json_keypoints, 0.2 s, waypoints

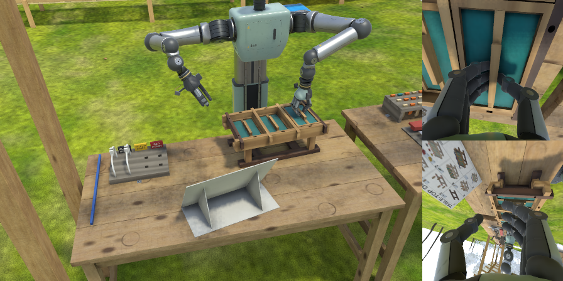R 451 -387 383, 29 51 -81, -95 9 -29, 34, tips 0 -27 145, 23 25 147, 0 25 147, -23 25 147. L 398 133 206, 1 -8 -100, -4 100 -8, 7, tips 0 15 144, 23 -11 146, 0 -11 147, -23 -11 146. Base. Camera 1954 -604 1251, -80 12 -59, 19 98 -6
{"right": {"points": [415.8, -447.7, 480.1, 476.5, -389.3, 390.4, 425.0, -384.7, 374.9], "thumb": [0.0, -26.6, 145.0], "index": [23.0, 25.0, 146.5], "middle": [0.0, 25.1, 146.9], "ring": [-23.0, 25.0, 146.7]}, "left": {"points": [396.7, 141.6, 325.5, 397.1, 146.3, 204.8, 398.3, 118.9, 206.8], "thumb": [0.0, 14.7, 143.8], "index": [23.0, -10.7, 146.2], "middle": [0.0, -10.5, 146.6], "ring": [-23.0, -10.6, 146.3]}, "base": [0.0, 0.0, 0.000]}

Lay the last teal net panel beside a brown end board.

{"right": {"points": [415.8, -447.7, 480.1, 476.4, -389.4, 390.3, 425.1, -384.8, 374.8], "thumb": [0.0, -26.2, 144.9], "index": [23.0, 24.3, 146.8], "middle": [0.0, 25.2, 146.9], "ring": [-23.0, 25.1, 146.6]}, "left": {"points": [397.3, 141.5, 316.4, 397.8, 142.5, 196.0, 398.7, 122.6, 197.5], "thumb": [0.0, -12.4, 128.8], "index": [23.0, 5.5, 139.1], "middle": [0.0, 7.4, 137.8], "ring": [-23.0, 5.7, 139.1]}}
